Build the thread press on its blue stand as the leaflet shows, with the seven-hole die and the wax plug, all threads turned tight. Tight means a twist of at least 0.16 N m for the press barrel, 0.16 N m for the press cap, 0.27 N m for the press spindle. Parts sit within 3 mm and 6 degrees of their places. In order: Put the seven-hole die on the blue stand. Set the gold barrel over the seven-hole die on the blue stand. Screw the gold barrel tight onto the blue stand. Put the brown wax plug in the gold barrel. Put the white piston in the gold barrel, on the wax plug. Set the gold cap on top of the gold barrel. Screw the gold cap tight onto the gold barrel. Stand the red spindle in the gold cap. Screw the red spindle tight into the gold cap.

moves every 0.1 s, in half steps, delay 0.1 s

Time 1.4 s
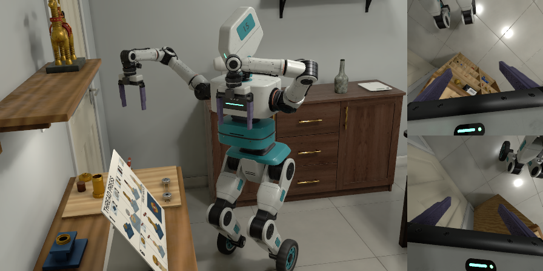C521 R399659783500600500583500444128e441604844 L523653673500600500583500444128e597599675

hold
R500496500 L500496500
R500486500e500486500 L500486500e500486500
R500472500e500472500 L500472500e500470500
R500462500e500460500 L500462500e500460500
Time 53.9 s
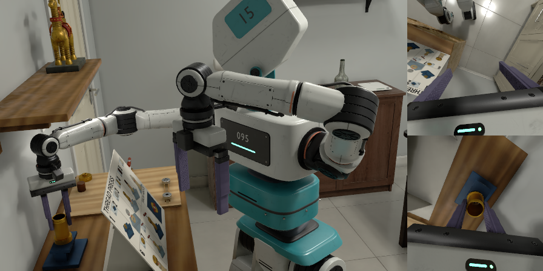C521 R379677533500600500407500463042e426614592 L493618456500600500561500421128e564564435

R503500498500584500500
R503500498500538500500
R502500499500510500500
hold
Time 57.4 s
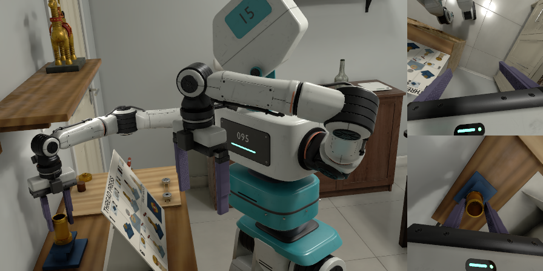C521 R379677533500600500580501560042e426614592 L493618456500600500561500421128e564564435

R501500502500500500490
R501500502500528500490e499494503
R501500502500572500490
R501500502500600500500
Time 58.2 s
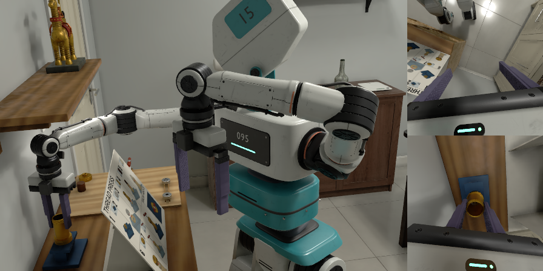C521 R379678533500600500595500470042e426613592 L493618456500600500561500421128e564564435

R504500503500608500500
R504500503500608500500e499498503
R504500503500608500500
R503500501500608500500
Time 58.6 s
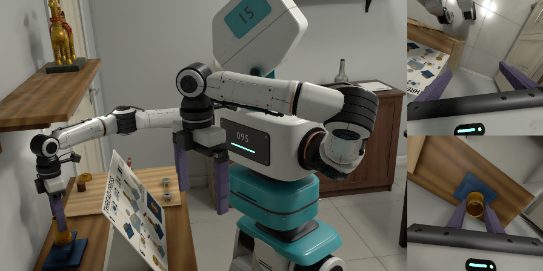C521 R379678533500600500544500410042e426613592 L493618456500600500561500421128e564564435

R504500500500606500500
R504500500500606500500e500498504
R504500500500608500500
R504500500500600500500
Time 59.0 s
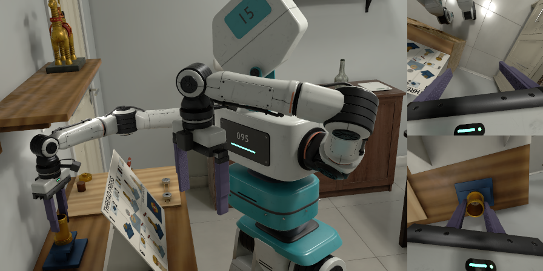C521 R379678533500600500466500406042e426613591 L493618456500600500561500421128e564564435

R504500500500590500500
R504500500500574500500
R504500500500560500500e500496504
R504500500500546500500
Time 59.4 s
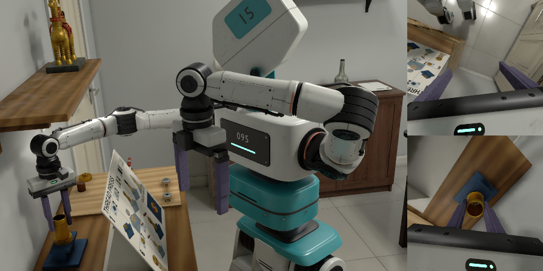C521 R379678533500600500418500443042e426614592 L493618456500600500561500421128e564565435

R503500498500536500500
R503500501500526500500
hold
hold
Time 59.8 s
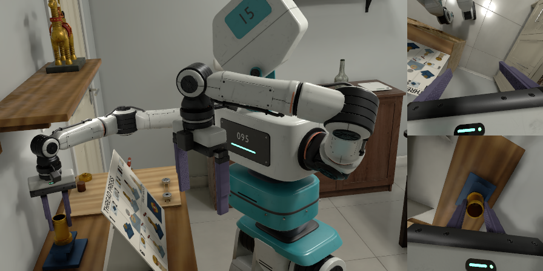C521 R379678532500600500408500462042e426614592 L493618456500600500561500421128e564564435

R500500500500500500500
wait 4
R501500502500500500514
hold
hold
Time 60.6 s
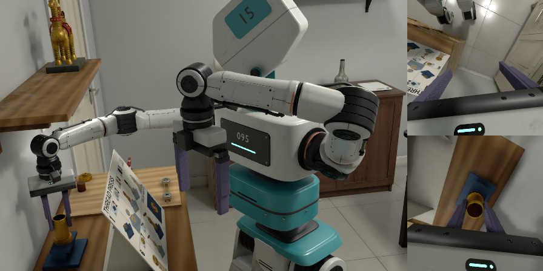C521 R379678533500600500408500462045e426614591 L493618456500600500561500421128e564564435

hold
R500488500
R501466502500502500500
R501450506
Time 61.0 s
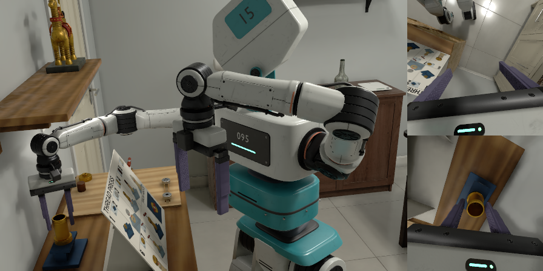C521 R380676533500600500408500462056e426613592 L493618456500600500561500421128e564564435

R500448512500496500500
R499458531503488501500
R498478561506480503500
R497498589507474505500
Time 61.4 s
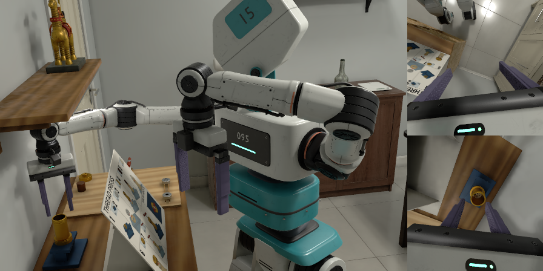C521 R380666538499600501410500457056e426609594 L493618456500600500561500421128e564564435

R495512606509470504500
R493518610509468504500e519502583
R488520610507468505500e523502581
R486516609507468505500e527506577
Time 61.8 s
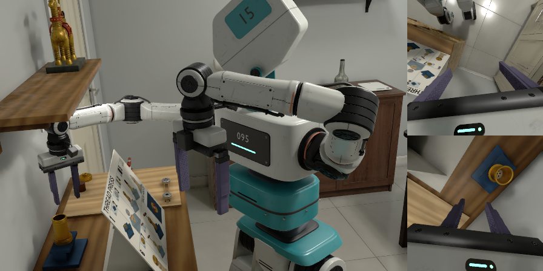C521 R378669561494600507422499437056e429610612 L493618456500600500561500421128e564565435

R481516609508468507500e532506574
R478514608508468507500
R473512607507468508500
R470512606507468508500
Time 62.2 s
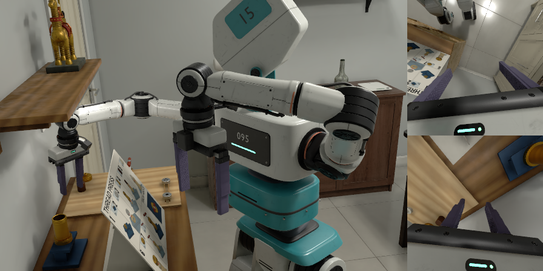C521 R374672585487599510440500420056e436611628 L493618456500600500561500421128e564565435

R471512608507468508500
R472514605505468509500
R476518605503466510500
R478522604504466511500
